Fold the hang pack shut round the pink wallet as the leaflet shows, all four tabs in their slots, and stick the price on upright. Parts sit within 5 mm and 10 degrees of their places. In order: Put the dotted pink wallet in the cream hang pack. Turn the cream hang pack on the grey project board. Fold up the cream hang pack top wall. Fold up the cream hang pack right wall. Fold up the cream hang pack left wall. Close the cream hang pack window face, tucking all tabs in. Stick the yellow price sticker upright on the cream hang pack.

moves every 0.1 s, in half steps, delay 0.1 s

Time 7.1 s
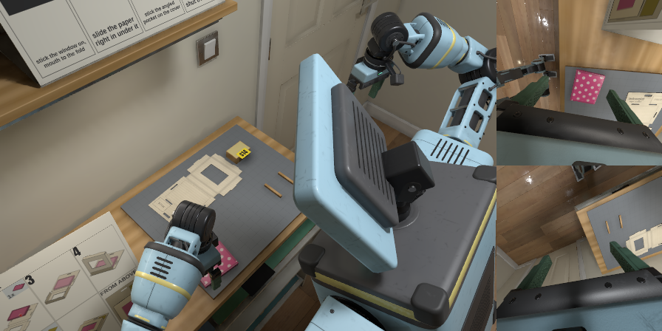C550 R580672457489599502416491447110e658645457 L476719351500600500436500577110e458679278

R504518539495546515500e522546506
R501526541494550517500e519552505
R499530542490554518500e518564508
R495534540487554517500e512566509
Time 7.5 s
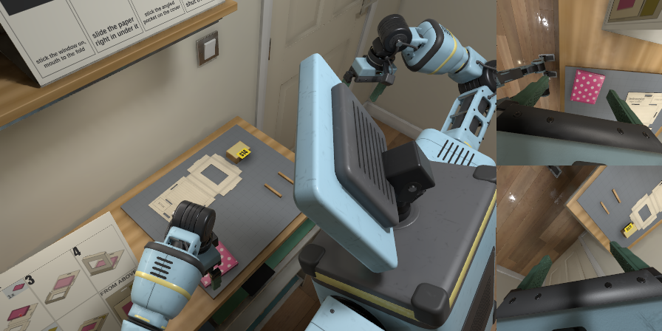C550 R581677465477597502404478482110e662656458 L476719351500600500436500577110e458679278

R489538537484550516500e504568511 L500498500
R481542532481546516500e498570513
R476546523478542513500e491566512 Le500500500
R470548515476534510500e481560516
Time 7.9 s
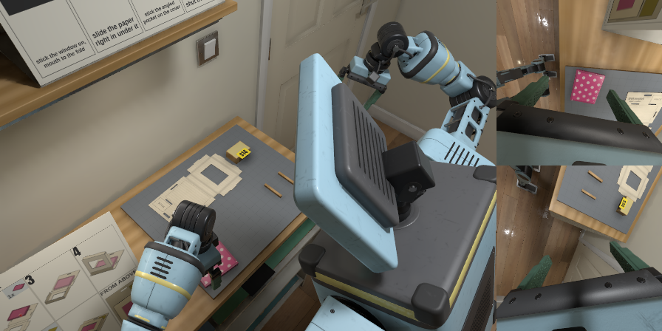C550 R578685472468595499406468515110e663667460 L476718351500600500436500577110e458678278

R463546508476528507500e477560516
R459546501475522505500e468556516
R455550494474518504500e465552516
R448546486477514500500e459544517
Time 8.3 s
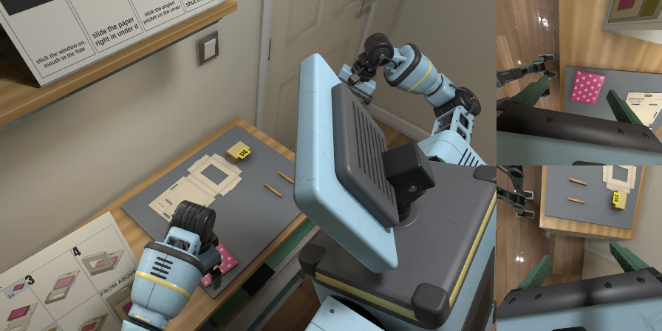C550 R568697472462591487414470541110e655683464 L476718351500600500436500577110e458679278

R442544481477512497500e447540520
R436538475479508496500e444534519
R433538469481506495500e441528518
R433534465484506493500e436520517
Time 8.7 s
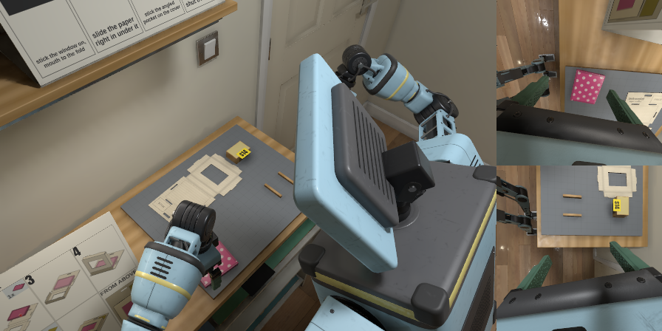C550 R556704468463590476416479550110e647689467 L476718351500600500436500577110e458679278

R434530462485504490500e433514516
R435528460488502488500e432506514
R436526459493502488500e431500513
R438520458497502488500e433492512
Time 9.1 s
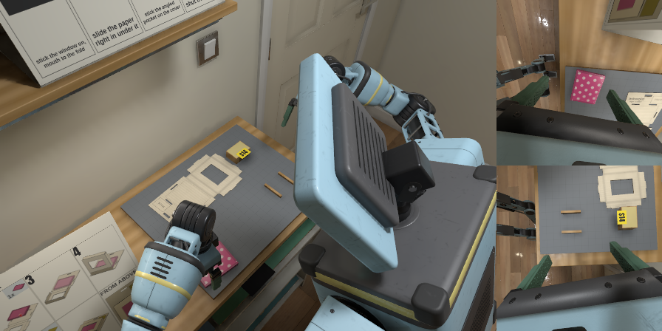C550 R542711459470590468416491554110e632692471 L476718351500600500436500577110e458679278

R442520457499502487500e432486510
R448516459503502485500e432482507
R453514463505502485500e435476503
R456514465508502486500e438472501
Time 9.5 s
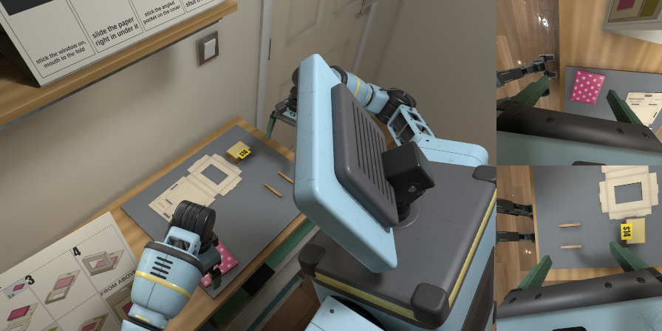C550 R529715449481593470416500555110e613688473 L476718351500600500436500577110e458679278

R461514469511502487500e442468499
R466512474512504486500e448470498
R472508479514504487500e451466496
R475508482515504489500e458464495
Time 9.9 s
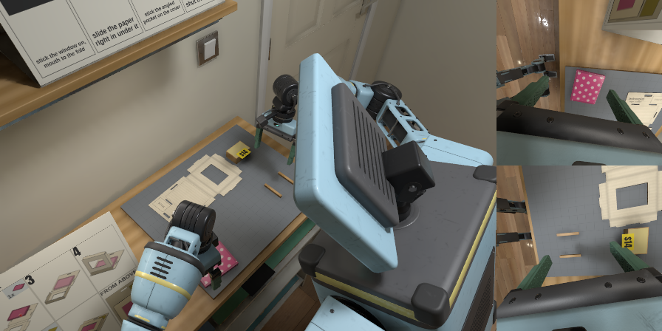C550 R521718443490597479418504557110e601681472 L476718351500600500436500577110e458679278

R479506487515504489500e462466494
R482506492514504492500e463468492
R485506495514504492500e470470492
R487502498513506495500e472470491
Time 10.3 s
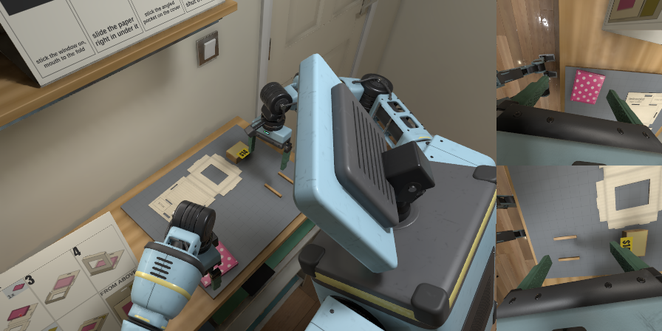C550 R517719441496599490420503560110e593674471 L476718351500600500436500577110e458678278

R490504499513506495500e474476492
R491500501511504496500e483478494
R494502501507502496500e485482495
R497500502505502497500e491486496
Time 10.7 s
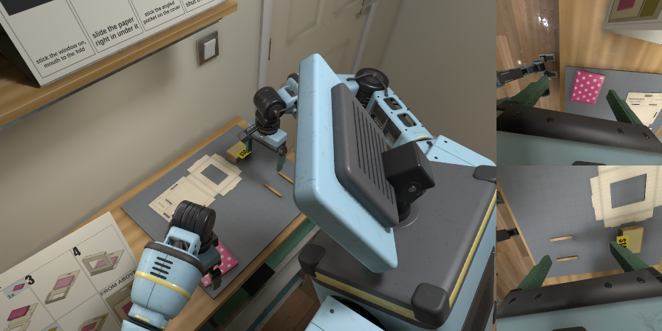C550 R515720441499600498422501562110e589669469 L476718351500600500436500577110e458679278

R498500501e494490497
R498500501503500501500
hold
hold
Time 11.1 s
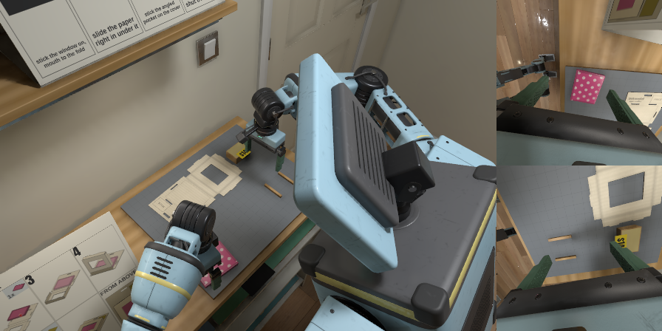C550 R515720441500600500422500563110e588668469 L476718351500600500436500577110e458679278

hold
R458518495502500499460 L512522540500500500494
R416538491502500499460 L523544575
R398554492499500498460 L521558576
R406558495500500500465 L514556552
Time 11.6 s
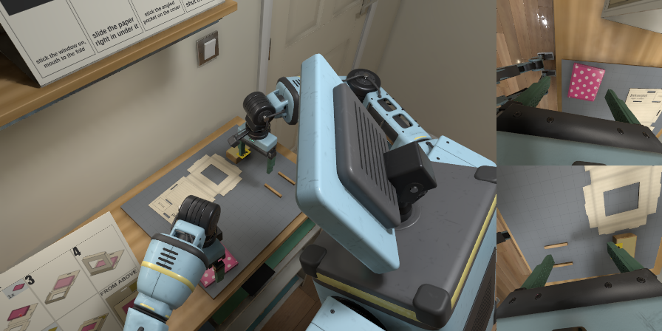C550 R507724439500600500422500563094e580670466 L478723359500600500436500577104e457681286

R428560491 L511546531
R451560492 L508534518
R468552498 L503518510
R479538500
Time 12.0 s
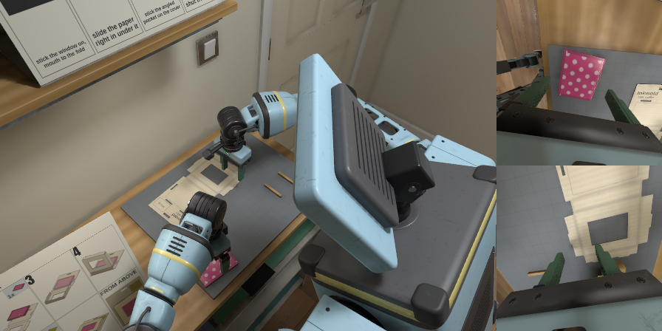C550 R490738437501600500422501563059e565678456 L480733367500600500436500577104e458687294

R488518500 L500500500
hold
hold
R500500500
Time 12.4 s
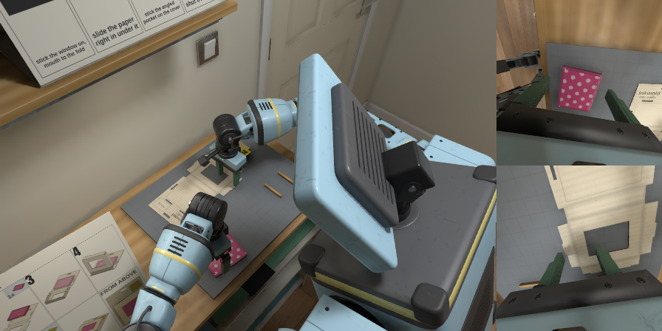C550 R488741437501600500422500563059e564679455 L480734367500600500436500577104e458687294

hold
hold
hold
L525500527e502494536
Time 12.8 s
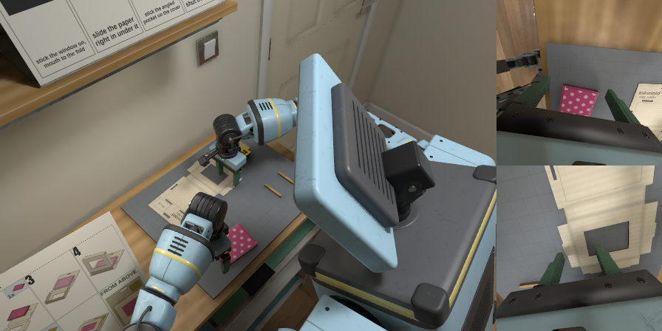C550 R488741437500600500422500563059e564679455 L480734367500600500436500577104e458687294

L549502552
L560504567
L554512561500498500500
L536530537
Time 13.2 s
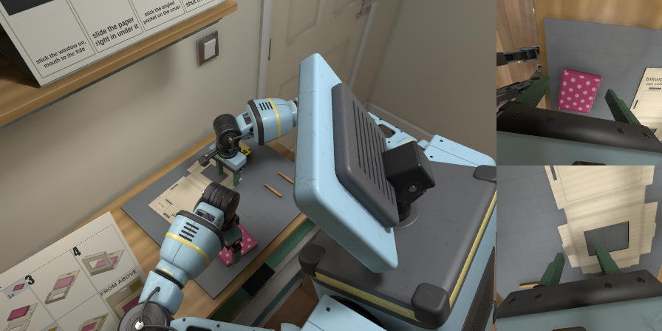C550 R488741438500600500422500563059e564679455 L489734377500600500436500577104e459687306

L515548514
L504548502
L500536500
L500520500
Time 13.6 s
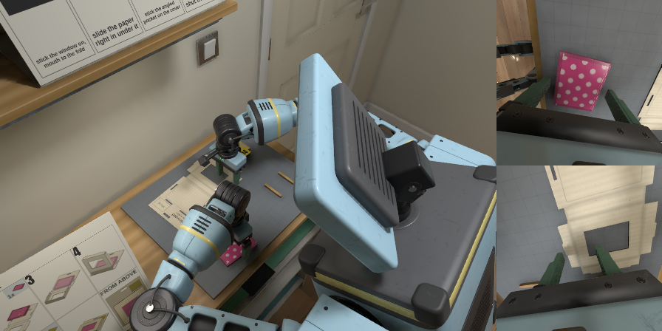C550 R488741437500600500422500563059e564679455 L493743382500600500435500576104e462693312

hold
hold
L498498501500500500480
hold
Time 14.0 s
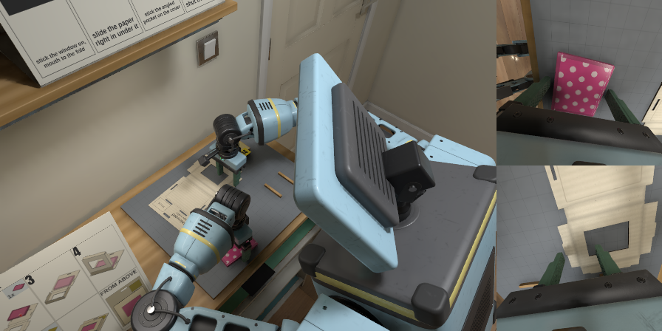C550 R488741437500600500422500563059e564679455 L493745382500600500435500576104e462694312

L500500500
hold
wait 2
L500492500
L499480498e496484500
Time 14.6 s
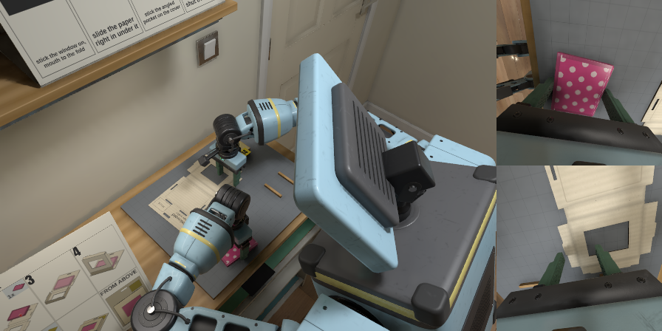C550 R488741437500600500422500563059e564679455 L493745382500600500435500576089e462694312

L492452486500498500500e489468490
R500500500 L485432470500492500500
L479444457500484500500
L477472453500480500500
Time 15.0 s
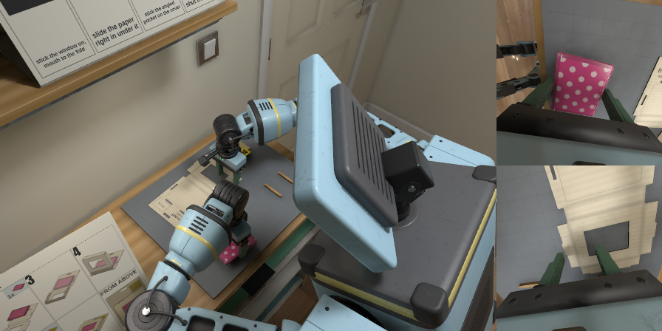C550 R488741438500600500422500563059e564679455 L491734377500600501432499573089e459687306

L485490470497486499500
L494496490
L500500500
hold
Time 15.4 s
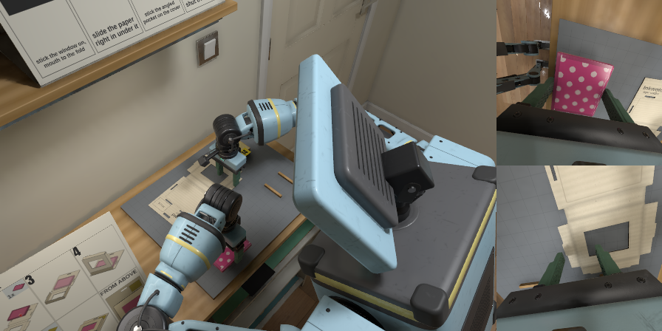C550 R488741437500600500422500563059e564679455 L489732372500600499426500567089e458687302

hold
R504502491
R506506483500498500500
R504512486
